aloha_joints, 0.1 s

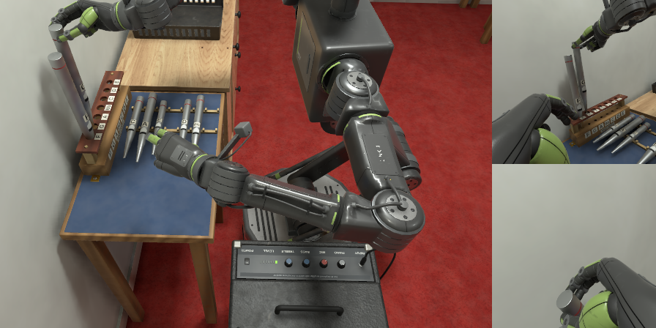R joints 117 1 -105 71 -135 77 -12, 682 46 1203, 84 42 -33, 45 -89 0, 22, tips 15 29 124, 24 66 125, 6 66 125, -10 43 56, -22 42 51. L joints 97 90 -91 113 139 -37 -21, 442 277 1050, 14 -63 -76, -82 36 -45, 69, tips 15 -5 124, 24 -88 126, 6 -89 125, -10 -40 66, -21 -39 60. Torso joints 360. Base. Camera 356 858 1717, -8 -61 -79, -99 11 1
[1.691, 1.578, -1.594, 1.965, 2.419, -0.641, -0.360, 0.71, 0.015, -0.005, 0.124, 0.024, -0.088, 0.126, 0.006, -0.089, 0.125, -0.010, -0.040, 0.066, -0.021, -0.039, 0.060, 2.046, 0.025, -1.825, 1.235, -2.357, 1.336, -0.214, 0.23, 0.015, 0.029, 0.124, 0.024, 0.066, 0.125, 0.006, 0.066, 0.125, -0.010, 0.043, 0.056, -0.022, 0.042, 0.051, 0.360, 0.000, 0.000, 0.000]

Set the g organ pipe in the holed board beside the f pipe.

[1.691, 1.578, -1.593, 1.967, 2.418, -0.640, -0.358, 0.72, 0.015, -0.005, 0.124, 0.024, -0.089, 0.126, 0.006, -0.089, 0.125, -0.010, -0.040, 0.065, -0.021, -0.039, 0.060, 2.040, 0.028, -1.830, 1.243, -2.364, 1.335, -0.205, 0.08, 0.017, 0.048, 0.118, 0.023, 0.057, 0.122, 0.006, 0.056, 0.121, -0.011, 0.043, 0.056, -0.021, 0.041, 0.051, 0.360, 0.000, 0.000, 0.000]
